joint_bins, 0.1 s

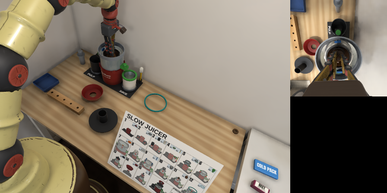R joints -6 37 21 62 1 59 -78, 759 77 228, 0 2 -100, 99 -11 0, 14. Torso joints 252. Base. Camera 8 -369 904, 61 17 -78, 37 -92 9

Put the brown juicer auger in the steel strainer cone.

128 128 128 128 128 128 128 46 128 128 128 128
